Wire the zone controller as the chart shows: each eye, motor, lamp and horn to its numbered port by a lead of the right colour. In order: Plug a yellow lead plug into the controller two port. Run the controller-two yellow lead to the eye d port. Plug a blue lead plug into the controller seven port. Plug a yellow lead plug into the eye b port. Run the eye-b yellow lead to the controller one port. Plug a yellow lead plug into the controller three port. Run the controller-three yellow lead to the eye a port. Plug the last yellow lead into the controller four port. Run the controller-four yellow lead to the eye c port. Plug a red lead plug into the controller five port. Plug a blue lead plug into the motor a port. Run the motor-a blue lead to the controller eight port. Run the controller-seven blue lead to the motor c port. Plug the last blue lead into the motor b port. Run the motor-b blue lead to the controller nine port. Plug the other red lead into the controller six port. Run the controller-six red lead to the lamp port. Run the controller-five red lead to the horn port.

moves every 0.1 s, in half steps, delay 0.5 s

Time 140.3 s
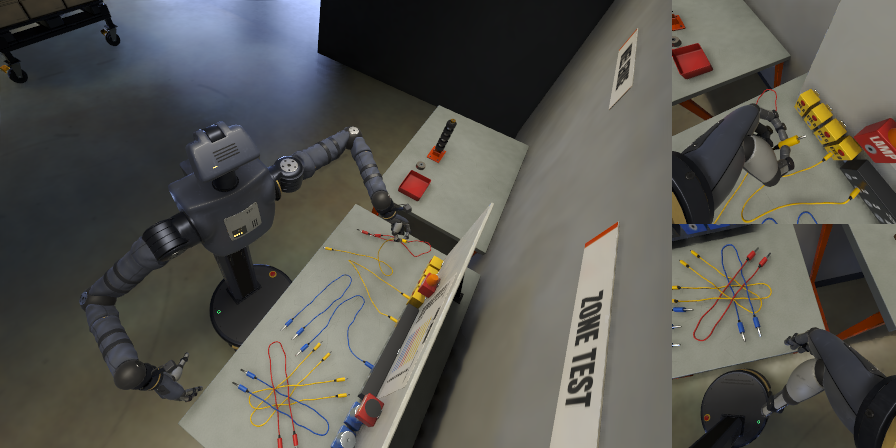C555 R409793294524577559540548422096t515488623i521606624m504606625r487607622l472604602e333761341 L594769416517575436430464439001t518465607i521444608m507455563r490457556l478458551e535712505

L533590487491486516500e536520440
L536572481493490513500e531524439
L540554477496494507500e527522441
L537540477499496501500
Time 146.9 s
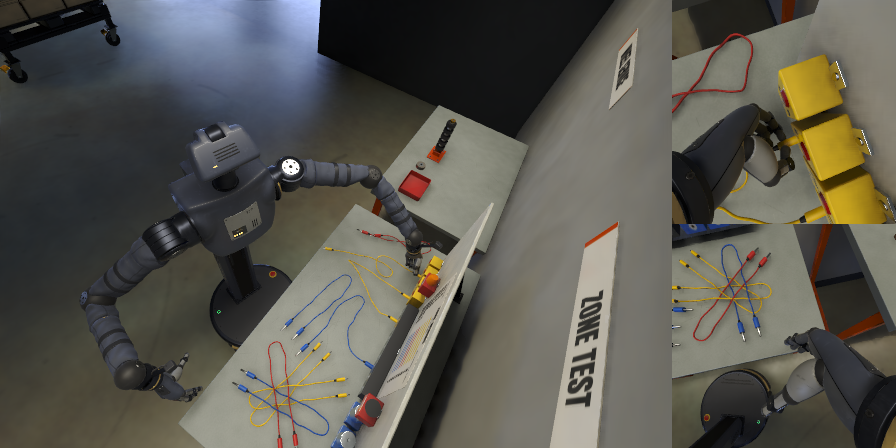C555 R409793294524577559540548422096t515488623i521606624m504606625r487607622l472604602e333760341 L623814402503569428458435437003t518466607i518442609m507455563r490457556l478458551e556725465

Lm500500505r500500504l500500503
Lm500500504r500500502l500500502
Lr500500502
Lr500500502
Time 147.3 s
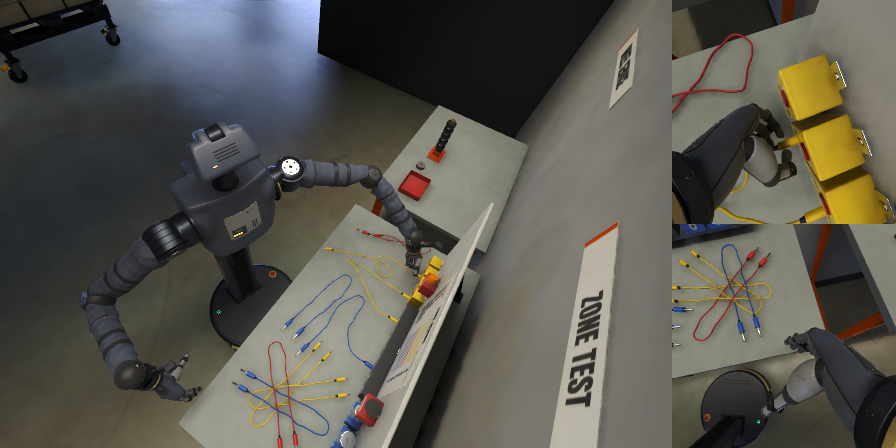C555 R409793294524577559540548422096t515488623i521606624m504606625r487607622l472604602e333761341 L623814402503569428458435437013t518473607i517434608m507456567r490459559l478459554e556725465

Ll501500501
L502496504r500501501
L502490510
L499482518l500501501
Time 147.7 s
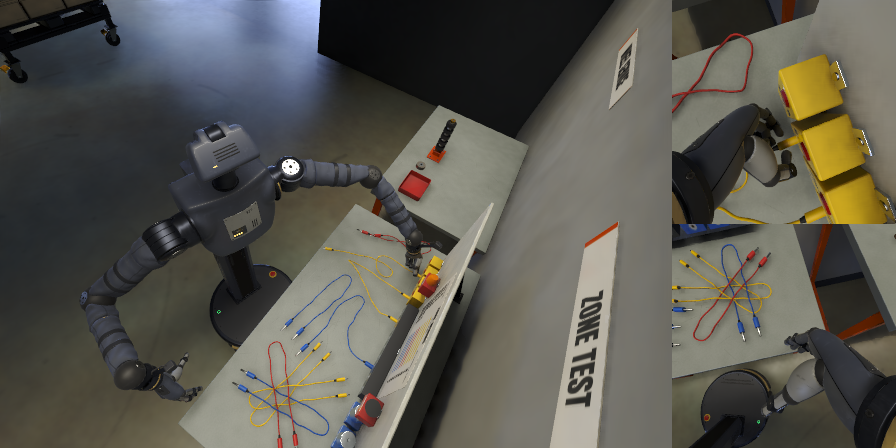C555 R409793294524577559540548422096t515488623i521606624m504606625r487607622l472604602e333761341 L623814402503569428458435437013t517473606i517433608m507456573r490459564l478460558e556725465

L497474527
L490464534
L482456540
L469454542
L461456540
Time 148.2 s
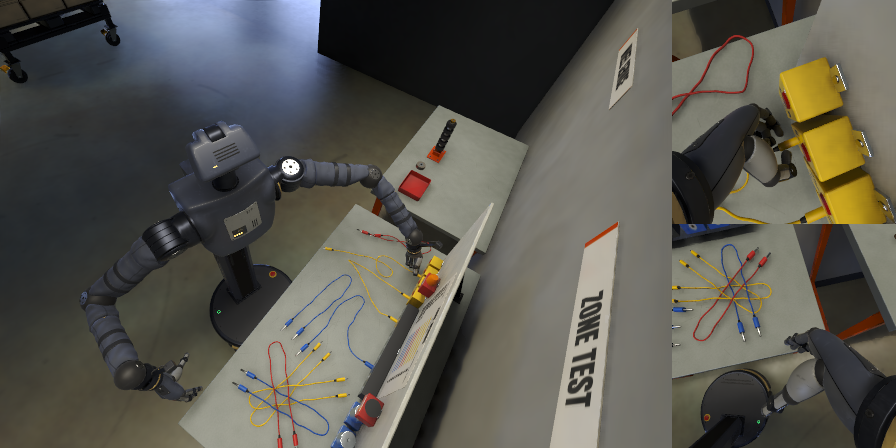C555 R409793294524577559540548422096t515488623i521606624m504606625r487607622l472604602e333761341 L623813403503569428458435437014t517473606i517433608m507456574r490460566l479460559e556725466

L458460534
L460464529
L470474518
L478486512
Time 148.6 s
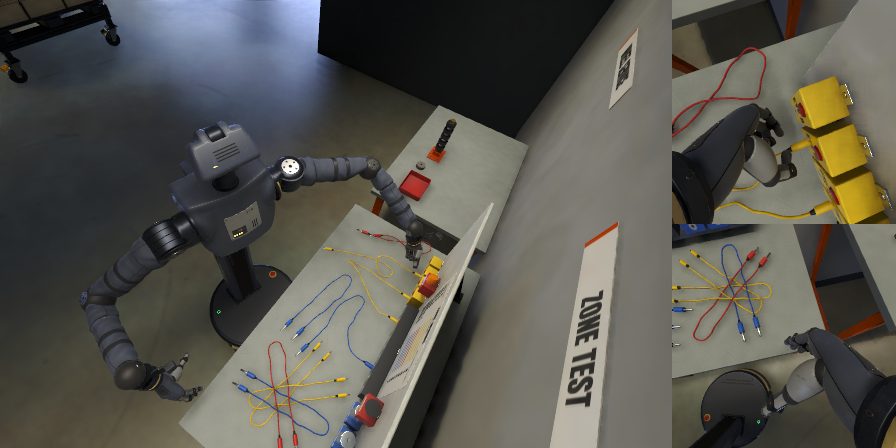C555 R409793294524577559540548422096t515488623i521606624m504606625r487607622l472604602e333761341 L621806410503569428458436436014t517473606i517433608m507456574r490460566l479461560e553720475

L490494505
hold
hold
hold
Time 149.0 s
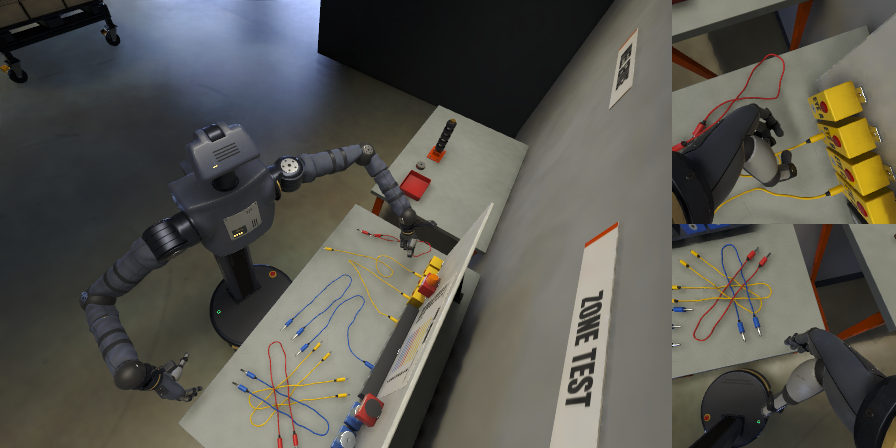C555 R409793294524577559540548422096t515488623i521606624m504606625r487607622l472604602e333761341 L613797418503569428457436436014t517473606i517433608m507456574r490460566l479461560e548716488

hold
L499500499500502500500
L494500495501506501500
L488502486501510501500
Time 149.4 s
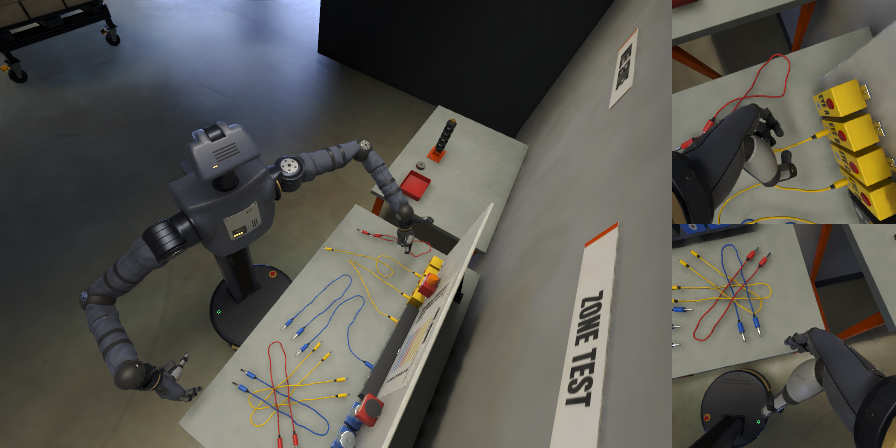C555 R409793294524577559540548422096t515488623i521606624m504606625r487607622l472604602e333761341 L610796419503569428458435437014t517473606i517433608m507456574r490460566l479461560e546715492

L484502479503514500500
L477504471504520501500
L472506466504526501500
L464508462503532503500
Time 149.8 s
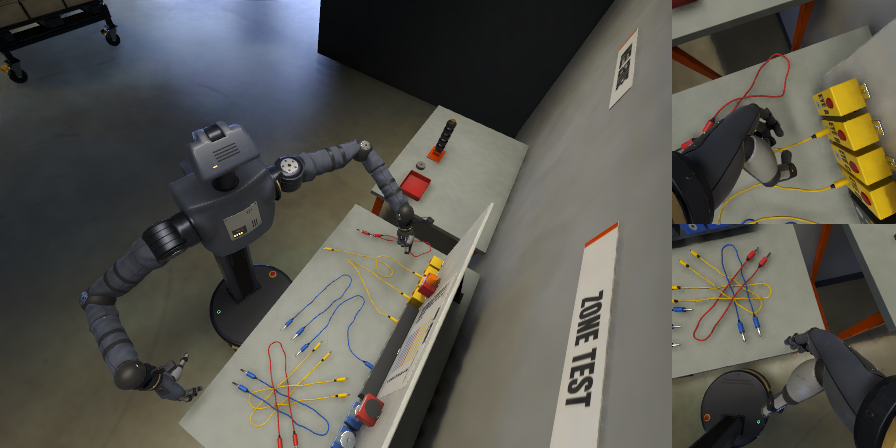C555 R409793294524577559540548422096t515488623i521606624m504606625r487607622l472604602e333761341 L610796419502569428457435437014t517473606i517433608m507456574r490460566l479461560e546715491

Re501500501 L457508458503536503500e507516487
L450510451503540503500e506522484
L441512452503544503500e506522484
L437510448500550503500e505524486
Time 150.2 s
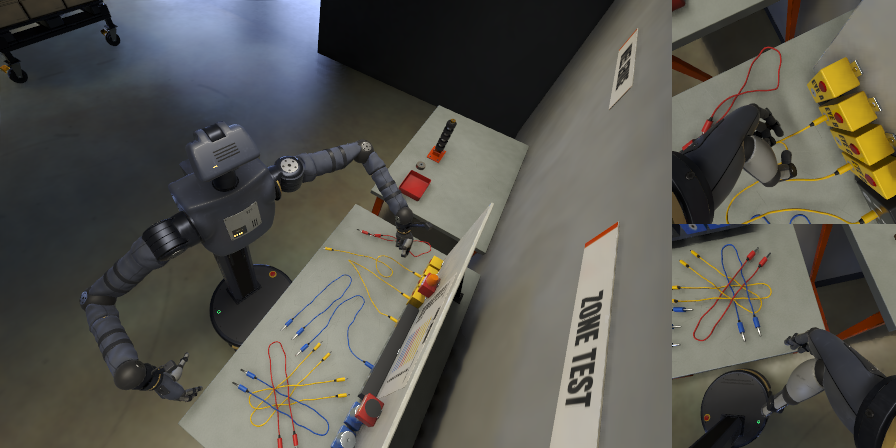C555 R409793294524577559540548422096t515488623i521606624m504606625r487607622l472604602e333761341 L605796414493571430450437441014t517473606i517433608m507456574r490460566l479461560e547715490

L430512449499554504500e506530481
L421512450497556506500e502532486
L417512454496558504500e501536484
L413510459493560505500e498542487
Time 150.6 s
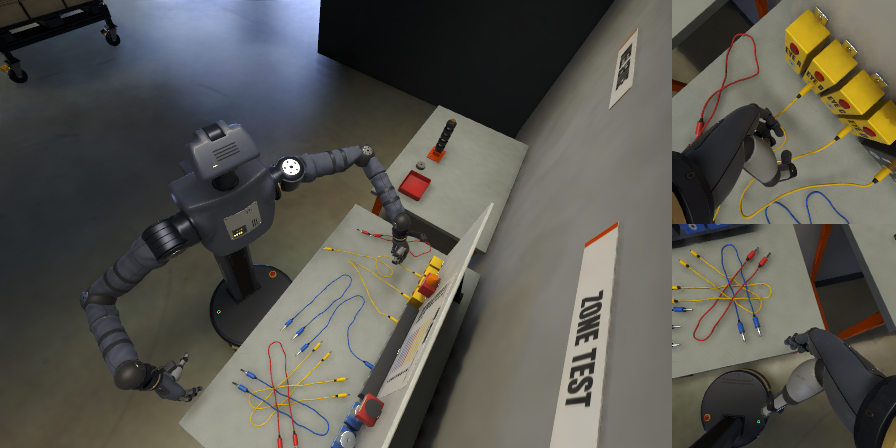C555 R409793294524577559540548422096t515488623i521606624m504606625r487607622l472604602e333760342 L595798405473572436437437455014t517473606i517433608m507456574r490460566l479461560e548718487

L413508464489560503500e494544492
L412506471486560503500e490548493
L413504477483560504500e486548498
L417502487480560504500e480552501
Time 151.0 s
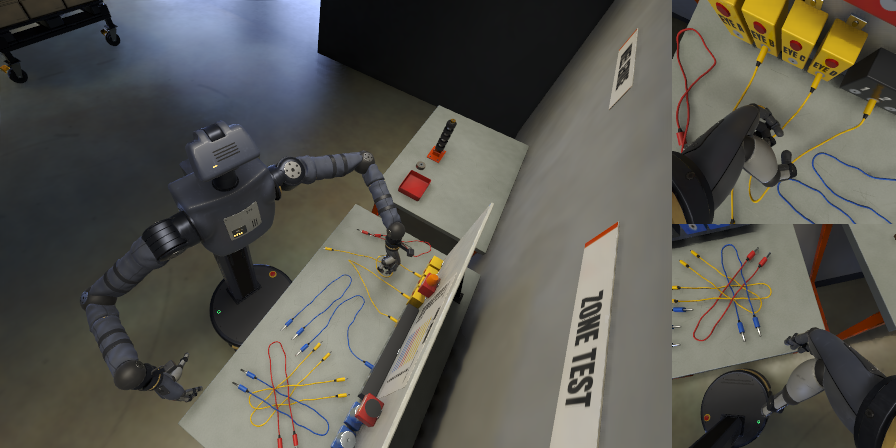C555 R409793294524577559540548422096t515488623i521606624m504606625r487607622l472604602e333760341 L578801395448570452426434484014t517473606i517433608m507456574r490460566l479461560e549724483

L423498495478558504500e476554505
L428496505475556501500e471554511
L435496511472552498500e465552517
L444496519470548497500e460550520
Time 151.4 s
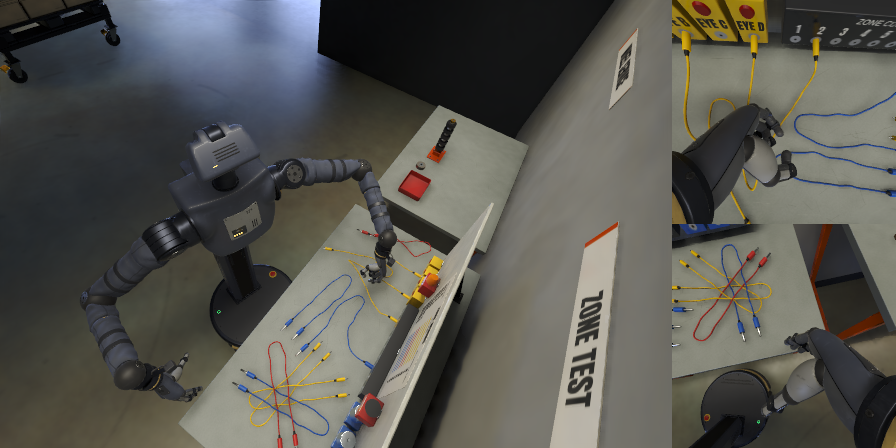C555 R409793294524577559540548422096t515488623i521606624m504606625r487607622l472604602e333761341 L559802389429566474429433522014t517473606i517433608m507456574r490460566l479461560e548733481

L452496529470546497500e456548525
L459496536470542494500e452544526
L468496541470538491500e449538532
L475496548471536490500e448532533
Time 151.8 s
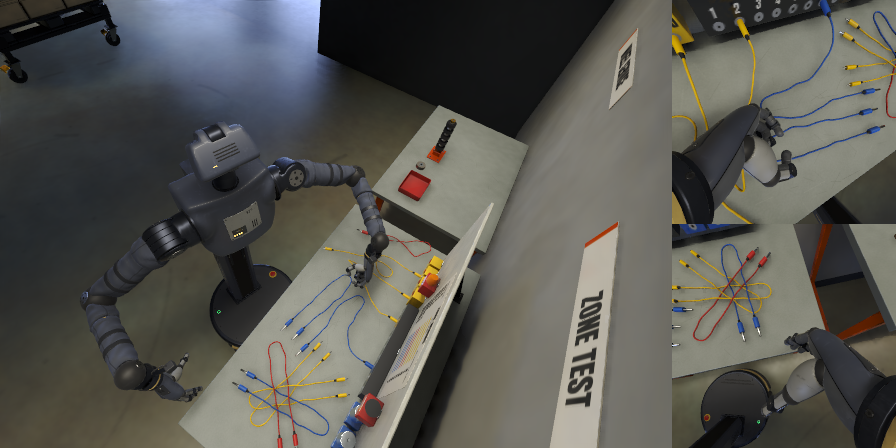C555 R409794294524577559540548422096t515488623i521606624m504606625r487607622l472604602e333761341 L542802389422563495447440560014t517473606i517433608m507456574r490460566l479461560e543745482

L481498553473532488500e445526536
L486500557474528487500e444518538
L487500561475526486500e444514538
L491500563479524484500e446508538
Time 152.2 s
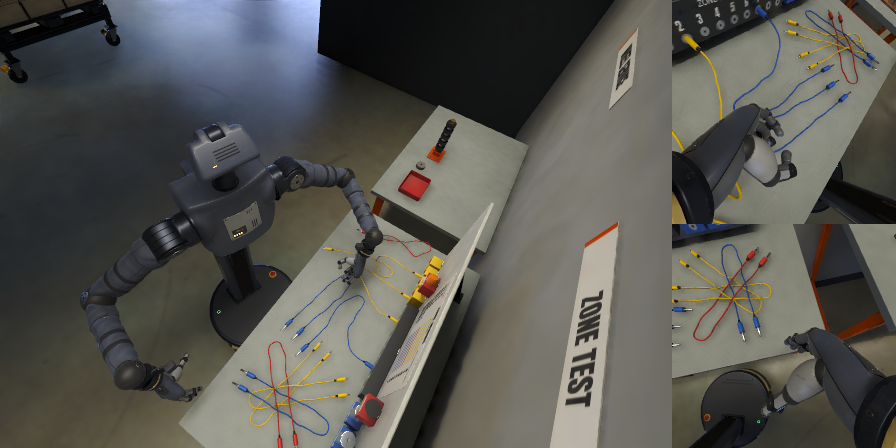C555 R409793294524577559540548422096t515488623i521606624m504606625r487607622l472604602e333761341 L532801396425566505469458585014t517473606i517433608m507456574r490460566l479461560e534755488

L494500565482522484500e448502536
L496500564485520484500e451498533
L497498562486518482500e453494533
L498498558489516485500e459492530
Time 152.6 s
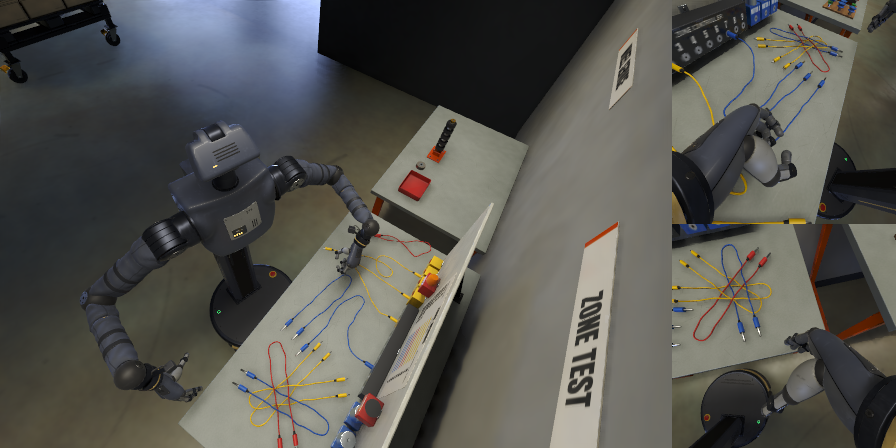C555 R409793294524577559540548422096t515488623i521606624m504606625r487607622l472604602e333760341 L529801408433574507487479597014t517473606i517433608m507456574r490460566l479461560e522760496

L498498555491514486500
L498496550494512486500
L498496544495510487500
L499496537497510492500
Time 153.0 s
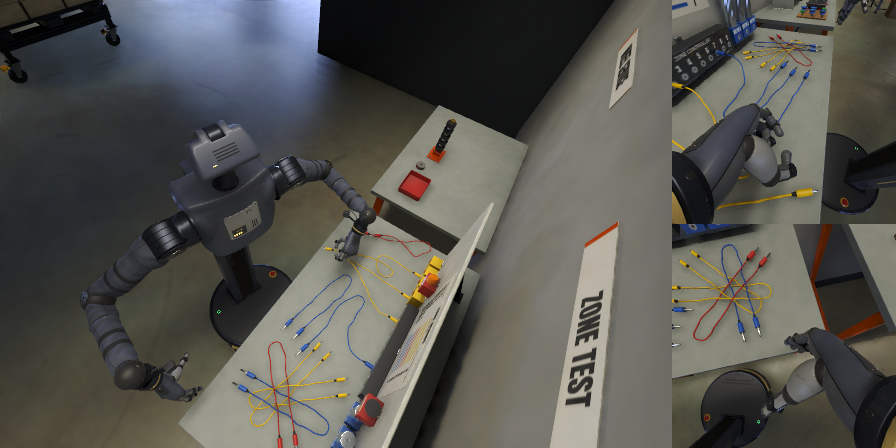C555 R409793294524577559540548422096t515488623i521606624m504606625r487607622l472604602e333760341 L528801422444583506500493600014t517473606i517433608m507456574r490460566l479461560e510761504

L500496530498508493500
L501498523500506494500
L499500516498504496500
hold
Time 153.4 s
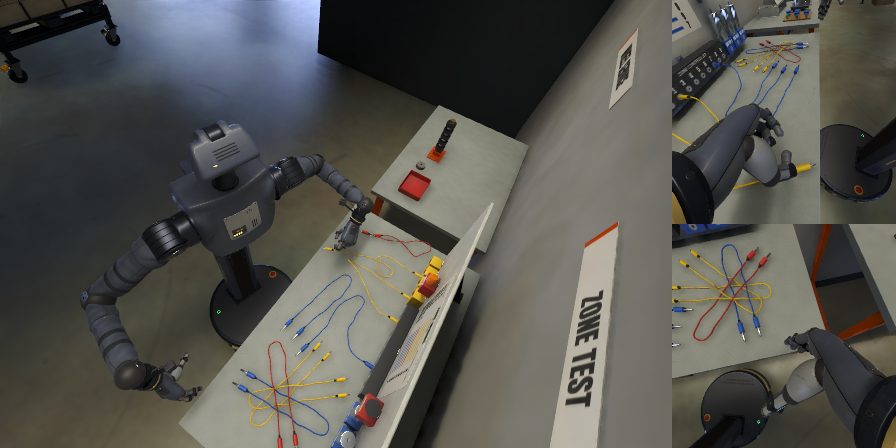C555 R409793294524577559540548422096t515488623i521606624m504606625r487607622l472604602e333760341 L528801433454589505509499600014t517473606i517433608m507456574r490460566l479461560e501759510

hold
hold
L500506500
L500516500
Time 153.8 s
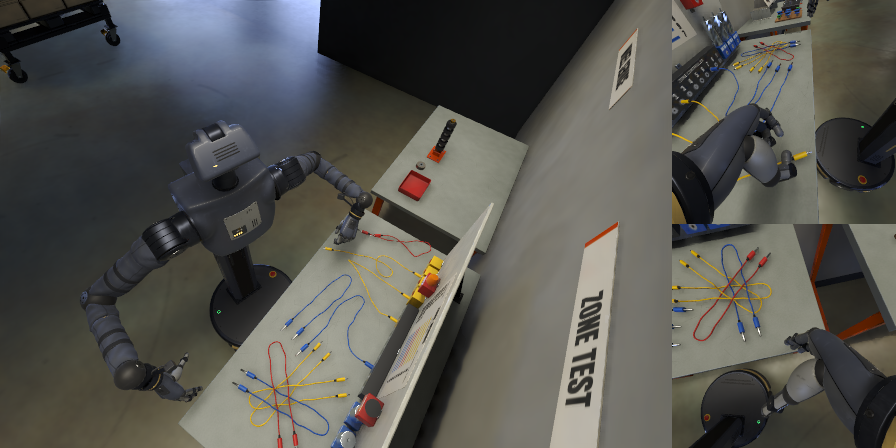C555 R409793294524577559540548422096t515488623i521606624m504606625r487607622l472604602e333760341 L529800439459591506514500599014t517473606i517433608m507456574r490460566l479461560e497757513

L500532500
L500544500
L500552500503500500500
L501552499
L500544500
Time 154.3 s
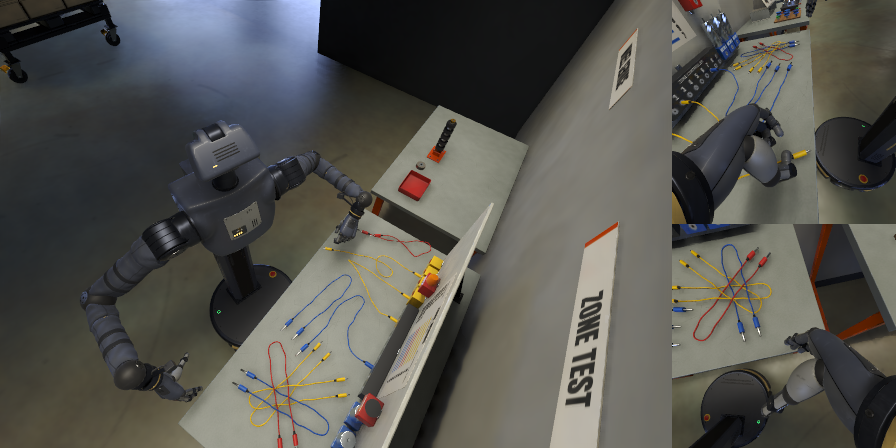C555 R409793294524577559540548422096t515488623i521606624m504606625r487607622l472604602e333760341 L528801439460591505514500599014t517473606i517433608m507456574r490460566l479461560e496757513

L500534500
L500522500
L500512500
hold
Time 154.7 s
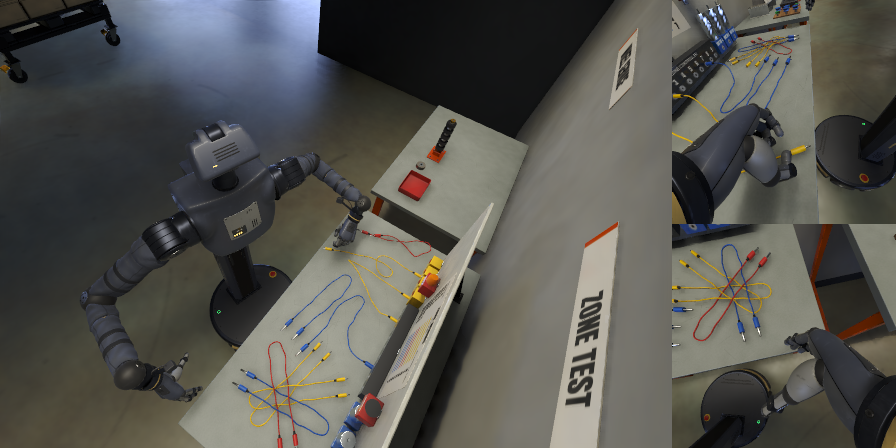C555 R409793294524577559540548422096t515488623i521606624m504606625r487607622l472604602e333760341 L528809439459591506514500599014t517473606i517433608m507456574r490460566l479461560e496759512

hold
hold
L494508497
L488518495497502500500
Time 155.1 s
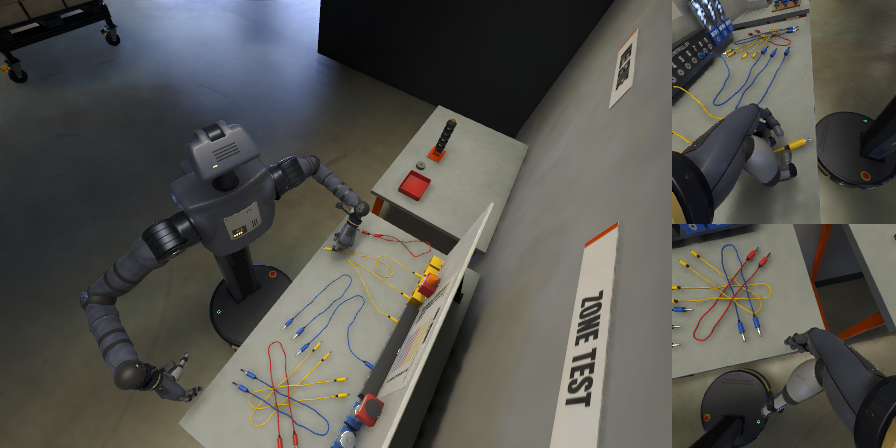C555 R409793294524577559540548422096t515488623i521606624m504606625r487607622l472604602e333760341 L528817439459591507514499599014t517473606i517433608m507456574r490460566l479461560e496762510

L484528491
L483536489500502500500
L488536492500502500500
L494530495
L499524499
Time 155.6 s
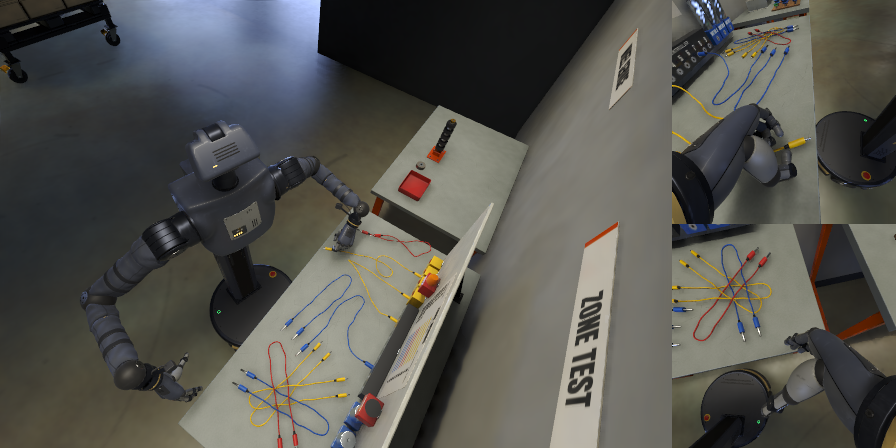C555 R409793294524577559540548422096t515488623i521606624m504606625r487607622l472604602e333760341 L528818439460591507514499599014t517473606i517433608m507456574r490460566l479461560e495762510

L499516501
L499508501
hold
Li500501500
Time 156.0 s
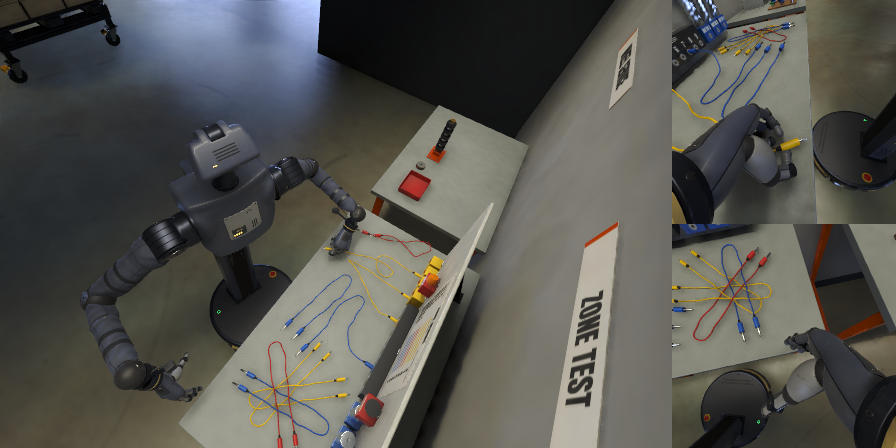C555 R409793294524577559540548422096t515488623i521606624m504606625r487607622l472604602e333760341 L525825437460591506516500599014t517473606i517433608m507456574r490460566l479461560e494765508

L500502500
Lt500496500i500504500
Lt500495500i501505500
hold
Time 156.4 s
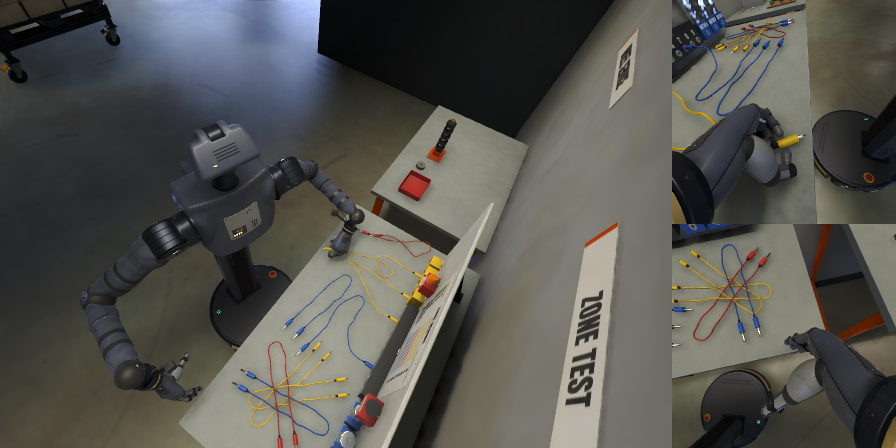C555 R409793294524577559540548422096t515488623i521606624m504606625r487607622l472604602e333760341 L525829437460591506516500599013t517473606i517433608m507456574r490460566l479461560e494766507

Li501505500
L500502500i500505500
Lt499498500
Lt499497500i500505500
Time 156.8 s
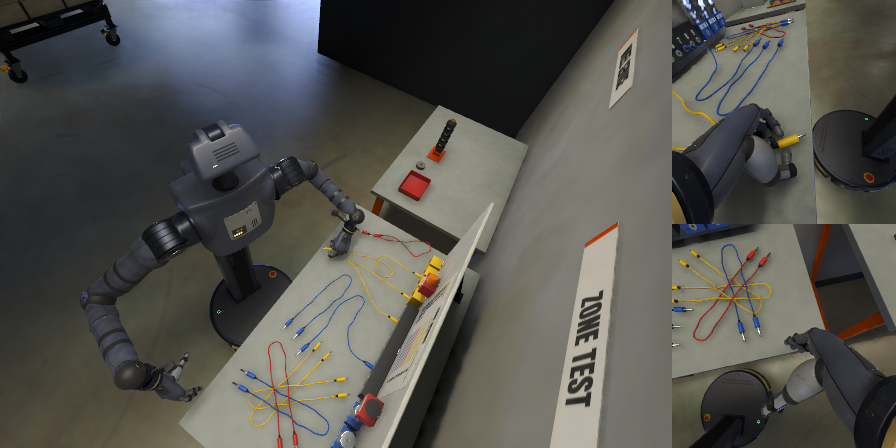C555 R409793294524577559540548422096t515488623i521606624m504606625r487607622l472604602e333760342 L525829437460591506516500599013t518473606i517434608m507456574r490460566l479461560e494766507

Lt500496500i500500501
Lt500497499i501504498r500500499l500500499
Lt501492497i502508496m500500497r500500497l501500497
Lt501489494i502512493
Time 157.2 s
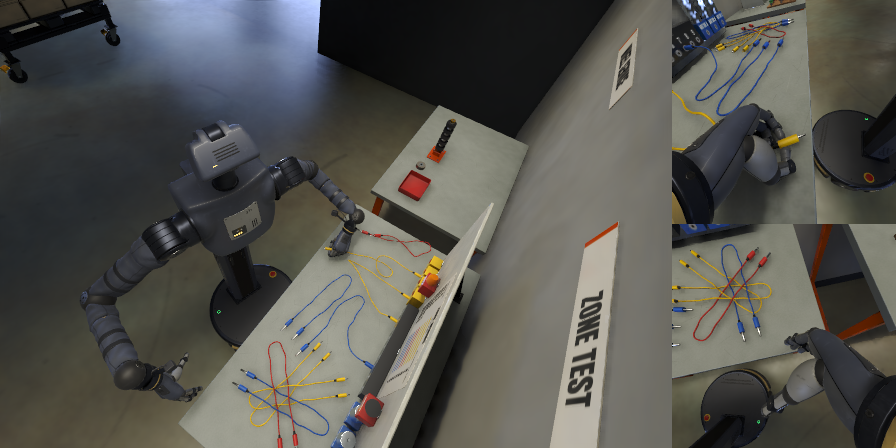C555 R409793294524577559540548422096t515488623i521606624m504606625r487607622l472604602e333760342 L525829437460591506516500599005t518468606i518441608m507456574r490460566l479461560e494766507

Lt501489495i502511494m500500497r500500497l501499497
Lt501489495m500500497r500500497l501500497
Lm500500497l501500498
Lm500500497r500500497l500500498
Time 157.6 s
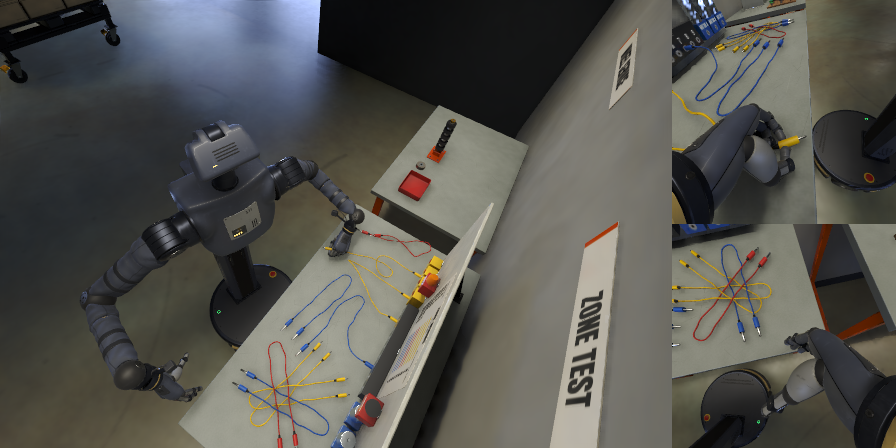C555 R409793294524577559540548422096t515488623i521606624m504606625r487607622l472604602e333760342 L525829437460591506516500599002t518467606i518442608m507456574r490460566l479461560e494766507

Lm500500497r500500497l500500498
hold
L500496500m500500497r500499498l500499498
L500488500
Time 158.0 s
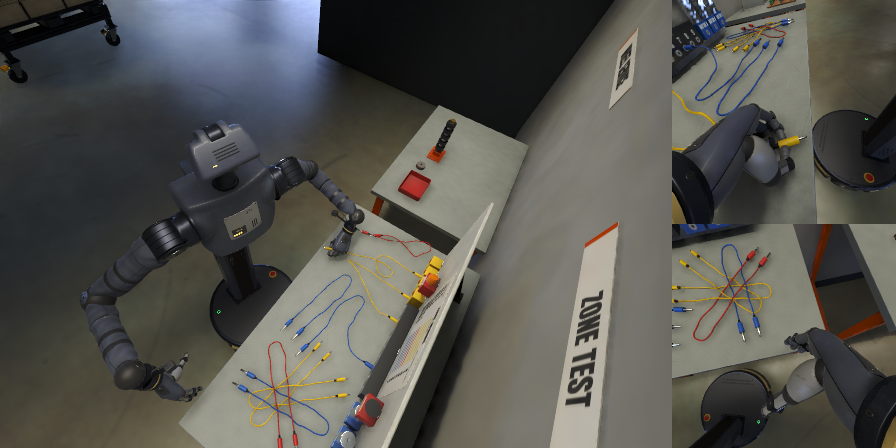C555 R409793294524577559540548422096t515488623i521606624m504606625r487607622l472604602e333760341 L525829437460591506516500599001t518466606i521444607m507456570r490460562l479461556e494766507

L503474497500496500500t501492496i498508496m500500497r500499498
L507460493503492500500t501495498i497505498m500499498r499499499l500499499
L515446484503480500500
L521438474504468501500r499499499l500499499
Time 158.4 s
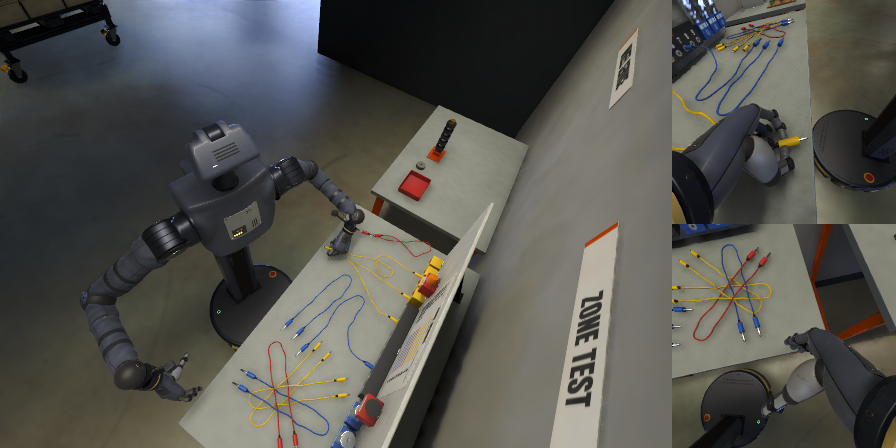C555 R409793294524577559540548422096t515488623i521606624m504606625r487607622l472604602e333760341 L525829437460591506516500599001t518466606i522444607m507456566r490460559l479461553e494766507

L529436462509454502500t501495497i501505497r500498499l500499499
L536436455510444504500
L540436453510440504500i501506497
L542438451509438505500t500493497i501507496
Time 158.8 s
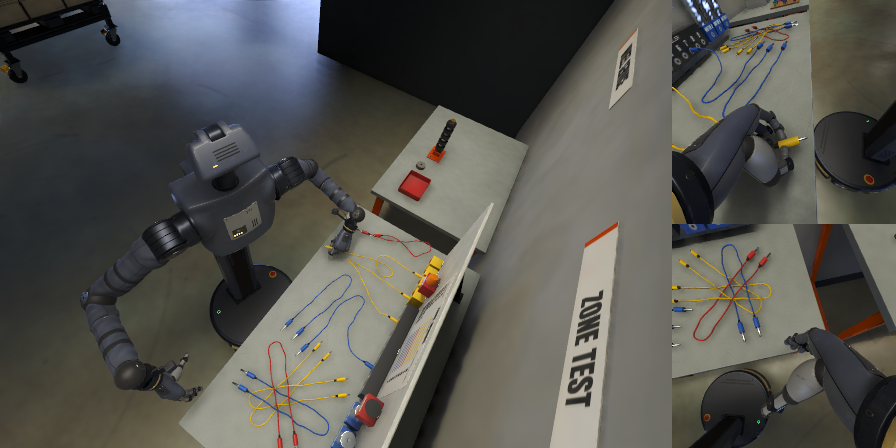C555 R409793294524577559540548422096t515488623i521606624m504606625r487607622l472604602e333760341 L525824436460591506513499599001t517466606i519444608m507456563r490459557l479460552e494765508

L542448449509438505500t501492496i502508495
L540460450507438507500t501491495i502509494
L540474450506438508500t501490495i502510494
L540486450506436511500t501489494i502511493
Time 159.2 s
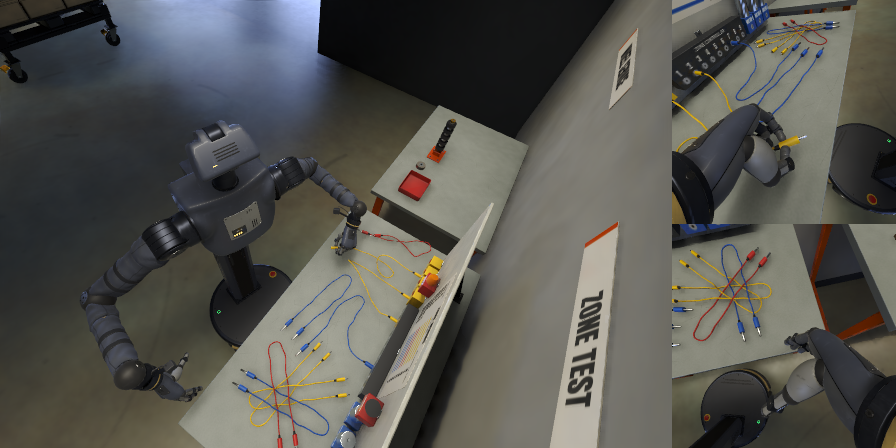C555 R409793294524577559540548422096t515488623i521606624m504606625r487607622l472604602e333760341 L531810429458591498482494598002t518466606i518443608m507455563r490457556l478458551e493764509

L540494450506436511500
L539498449505438510500t500489494
L539500449502438510500
L539500449502438510500
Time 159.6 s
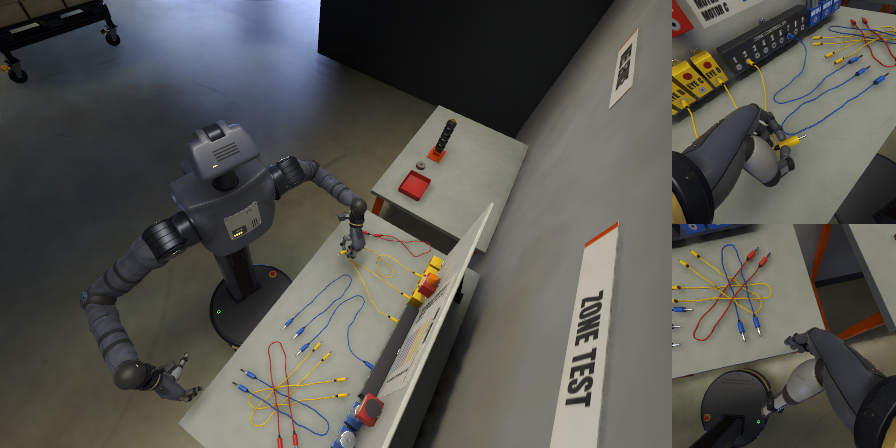C555 R409793294524577559540548422096t515488623i521606624m504606625r487607622l472604602e333760341 L540799418458590485441486580002t518466606i519443608m507455563r490457556l478458551e497766506

L539500449500438511500
L540500447500438511500
L540506450499438510500
L539512449498438509500
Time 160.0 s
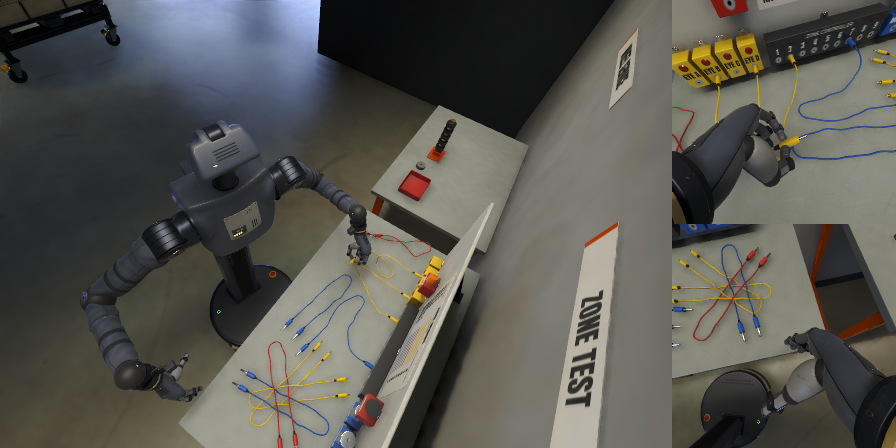C555 R409793294524577559540548422096t515488623i521606624m504606625r487607622l472604602e333760341 L549797406462587470413478545001t518466606i520443608m507455563r490457556l478458551e502773496

L537520450496438510500
L537528450496438510500
L536536449496438510500
L536542449495438509500
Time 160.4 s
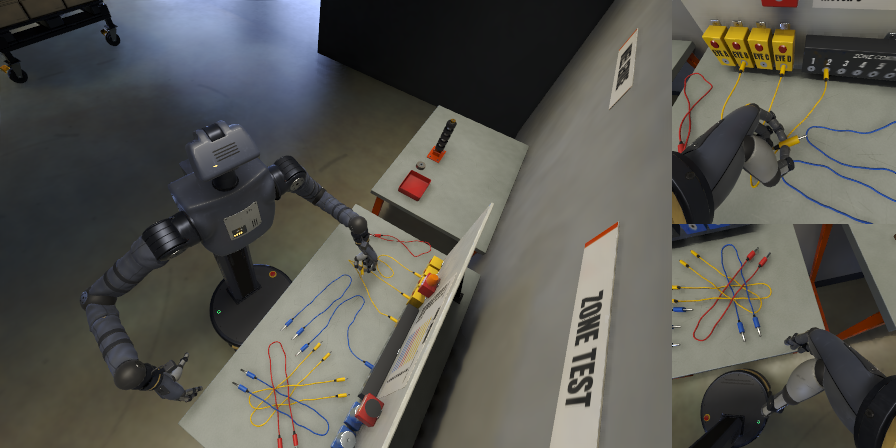C555 R409793294524577559540548422096t515488623i521606624m504606625r487607622l472604602e333760341 L558797395472585455405470502001t518466606i520443608m507455563r490457556l478458551e506781479

L539544449495440506500e495504414
L539542452495444506500e514494431
L541538456496454504500e525486447
L539534460494466503500e532482462
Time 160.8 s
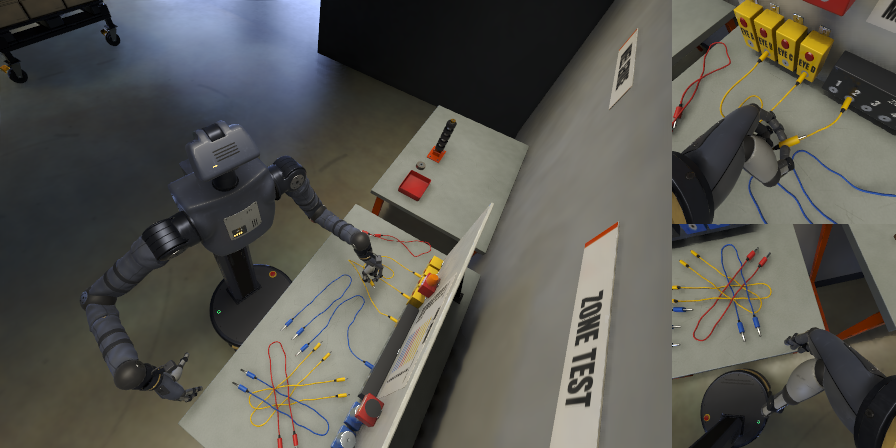C555 R409793294524577559540548422096t515488623i521606624m504606625r487607622l472604602e333760341 L567801383489582444416462461001t518466606i520443608m507455563r490457556l478458551e506787459

L535524470496480502500e530482473
L530516482499490501500e523486481
L519508488500496500500
L508502494t500492496i501509494
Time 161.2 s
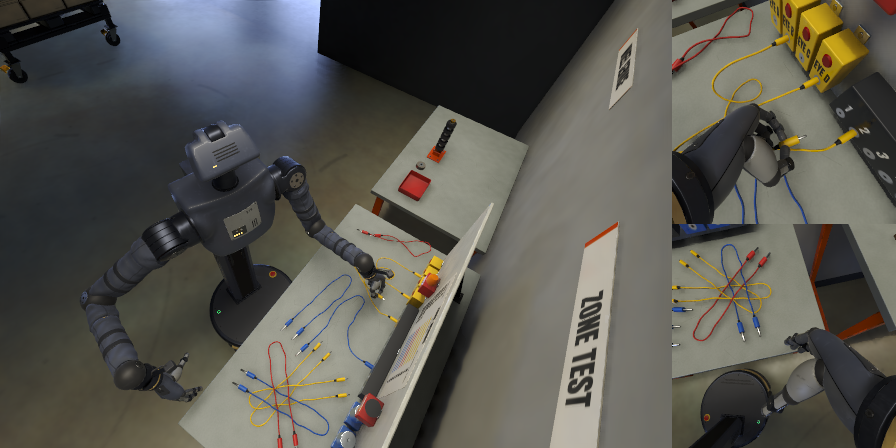C555 R409794294524577559540548422096t515488623i521606624m504606625r487607622l472604602e333761341 L576810372510580440443456431001t518466606i520443608m507455563r490457556l478458551e506788441

L503500497t499496498i500506496
hold
hold
hold
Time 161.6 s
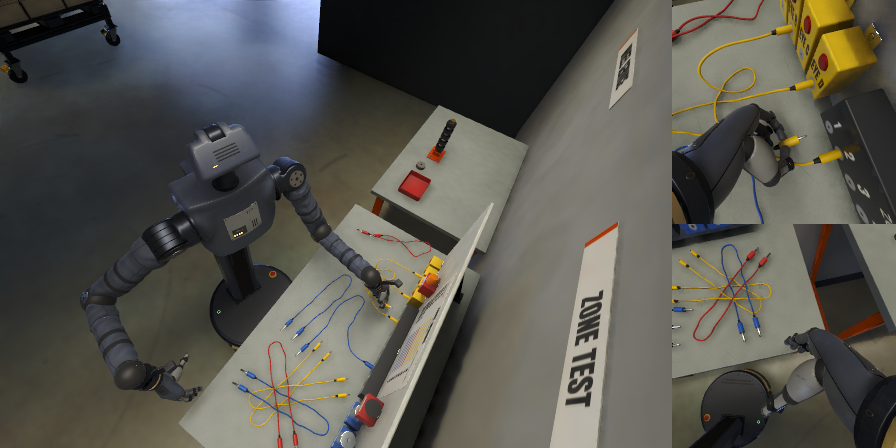C555 R409793294524577559540548422096t515488623i521606624m504606625r487607622l472604602e333761341 L584816365519579441456453423001t518466606i520443608m507455563r490457556l478458551e512785434

hold
hold
L507498498500502503500
L514496497503506506500
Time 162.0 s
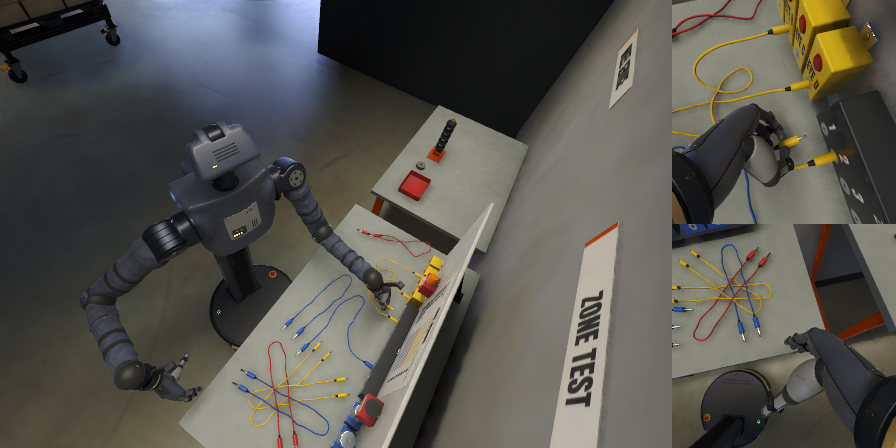C555 R409793294524577559540548422096t515488623i521606624m504606625r487607622l472604602e333761341 L585816364519579441457453423002t517466606i519443608m507455563r490457556l478458551e513784433

L524494495506510508500
L528494490506512511500
L528494490505508510500
L524496492503506506500
L517496494
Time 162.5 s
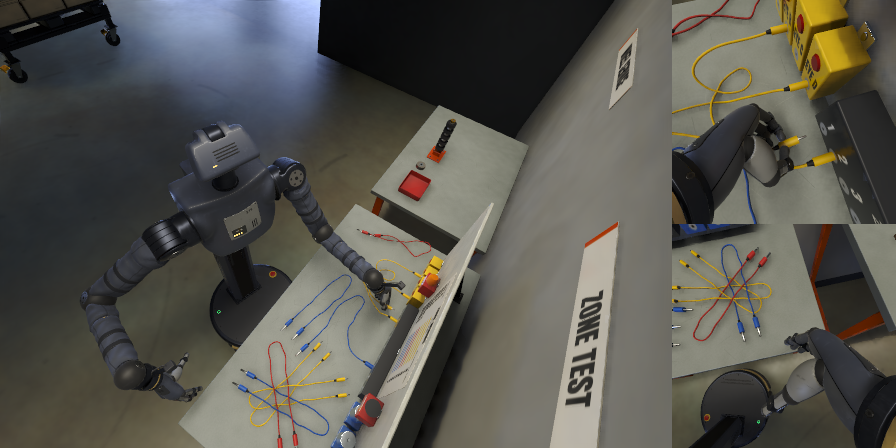C555 R409793294524577559540548422096t515488623i521606624m504606625r487607622l472604602e333761341 L586816364518579441456453423002t517466606i518443608m507455563r490457556l478458551e513784432

L510498495
L504500496
hold
hold
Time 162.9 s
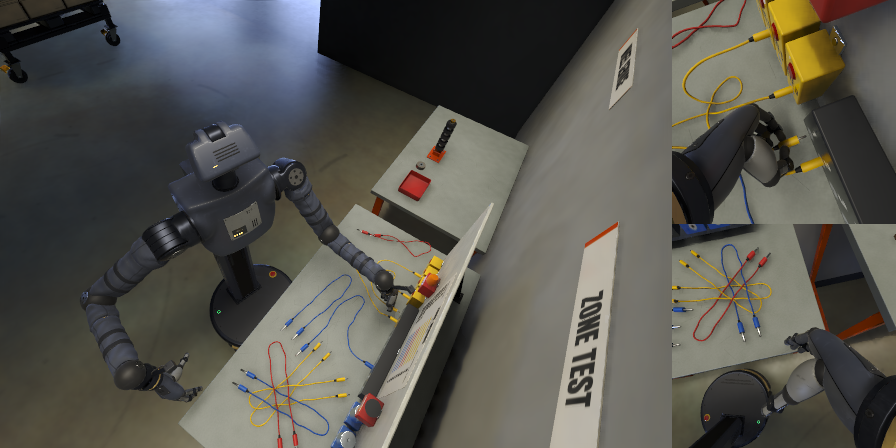C555 R409793294524577559540548422096t515488623i521606624m504606625r487607622l472604602e333761341 L591815362508582444454453425002t517466606i518443608m507455563r490457556l478458551e519779428

hold
Lt500494498i502508495
Lt500493497i502509494
L500500500501500501500t500492496i502510493
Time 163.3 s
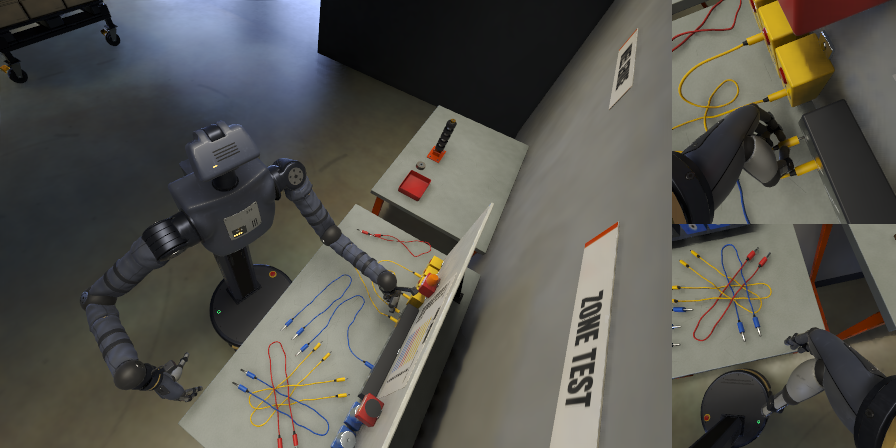C555 R409793294524577559540548422096t515488623i521606624m504606625r487607622l472604602e333761341 L593815361508582444454453425002t517466606i518443608m507455563r490457556l478458551e521777426

Lt500496498i501507496
L500500500
hold
Lt500495498
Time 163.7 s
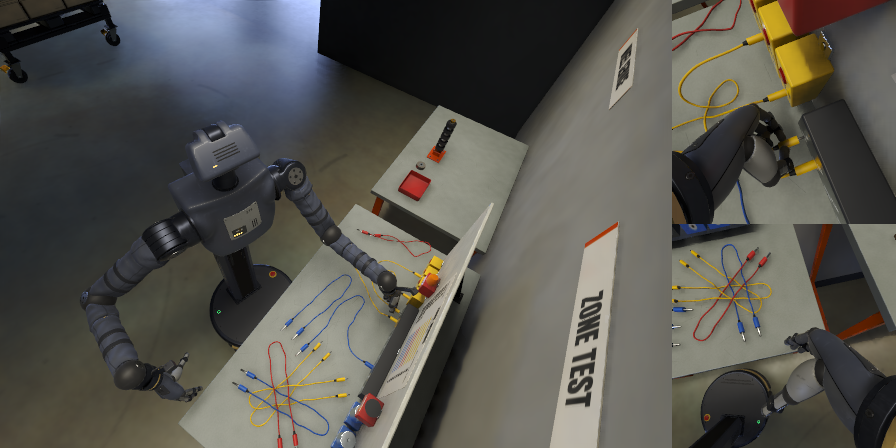C555 R409793294524577559540548422096t515488623i521606624m504606625r487607622l472604602e333761341 L593815361508582444453453425001t517466606i519443608m507455563r490457556l478458551e521777426

L501498499497498497500t500493497i501509495
L504498498495496493500
L508498494495496493500t500492496i502510494
L512498490t501490495i503512492
